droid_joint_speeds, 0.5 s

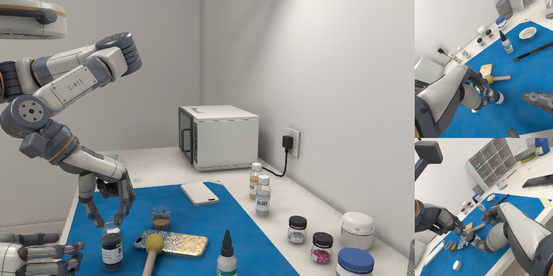R joints 3 31 -33 118 -138 22 -114, 410 30 90, 9 96 -25, 100 -9 3, 50, tips 15 14 124, 21 79 126, 4 80 125, -13 80 121, -28 81 110. L joints 106 24 -116 118 69 -99 143, 418 123 98, 5 5 -100, -63 -77 -7, 16, tips 15 -28 125, 24 -58 126, 6 -60 126, -10 -40 66, -22 -39 59. Torso joints 474. Camera 842 -260 370, -49 84 -22, 86 50 0

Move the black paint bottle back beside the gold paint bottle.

[0.00, 0.00, 0.00, 0.00, 0.00, 0.01, 0.00, 0.47, 0.000, 0.000, 0.000, 0.000, 0.000, 0.000, 0.000, 0.000, 0.000, 0.000, 0.000, 0.000, 0.000, 0.000, 0.000, 0.30, 0.16, 0.16, 0.06, 0.22, -0.07, -0.31, 1.00, 0.004, -0.033, -0.010, -0.002, 0.007, -0.005, 0.000, 0.017, -0.007, 0.000, 0.001, -0.009, 0.002, 0.000, -0.007, -0.001]
